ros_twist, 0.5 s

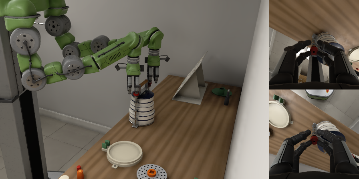R 522 -29 221, 1 0 -100, -14 99 0, 15, tips 18 -16 147, 18 15 146, -18 16 147, -18 -15 147. L 625 139 220, 0 0 -100, 14 -99 0, 15, tips 19 15 147, 18 -15 147, -18 -16 147, -18 16 147. Base. Camera 576 -1199 724, -4 92 -39, 100 5 3

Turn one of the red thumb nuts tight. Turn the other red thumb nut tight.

right_twist: {linear: {x: 0.004, y: -0.010, z: 0.006}, angular: {x: 0.00, y: 0.00, z: 0.62}}
right_gripper: {position: 0.015}
right_thumb: {thumb_x: 0.000, thumb_y: 0.000, thumb_z: 0.000}
right_index: {index_x: 0.000, index_y: 0.000, index_z: 0.000}
right_middle: {middle_x: 0.000, middle_y: 0.000, middle_z: 0.000}
right_ring: {ring_x: 0.000, ring_y: -0.002, ring_z: 0.000}
left_twist: {linear: {x: -0.004, y: 0.011, z: 0.008}, angular: {x: 0.00, y: 0.00, z: 0.62}}
left_gripper: {position: 0.015}
left_thumb: {thumb_x: 0.000, thumb_y: 0.000, thumb_z: 0.000}
left_index: {index_x: 0.000, index_y: 0.000, index_z: 0.000}
left_middle: {middle_x: 0.000, middle_y: 0.000, middle_z: 0.002}
left_ring: {ring_x: 0.000, ring_y: 0.000, ring_z: 0.000}
cmd_vel: {linear: {x: 0.000, y: 0.000}, angular: {z: 0.000}}
